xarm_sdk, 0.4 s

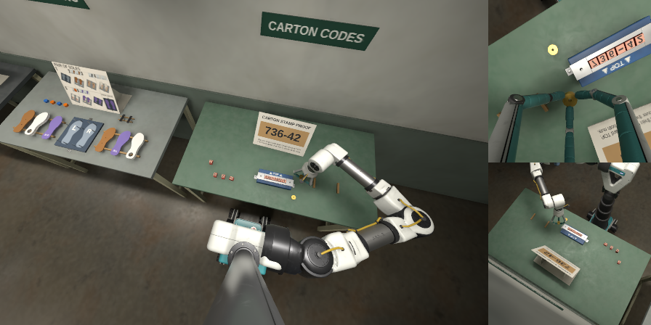R 424 -242 132, 8 -1 -100, 84 54 7, 22, tips 0 -16 199, 15 9 199, -16 9 199. Base. Camera 39 3 1121, 37 10 -93, 24 -97 -1
arm.set_servo_cartesian([424.0, -241.7, 132.2, 176.3, 3.1, 122.6])
arm.set_gripper_position(107)
arm.move_thumb(0.0, -16.4, 198.8)
arm.move_index(15.0, 9.3, 199.0)
arm.move_middle(-15.6, 9.2, 199.0)
base.move(0.0, 0.0, 0.0)

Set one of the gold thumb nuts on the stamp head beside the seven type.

arm.set_servo_cartesian([410.0, -194.5, 116.5, 180.0, 0.1, 136.6])
arm.set_gripper_position(34)
arm.move_thumb(0.0, -4.3, 194.9)
arm.move_index(-1.4, -1.1, 192.1)
arm.move_middle(-0.5, -0.1, 192.9)
base.move(0.0, -0.1, 0.0)
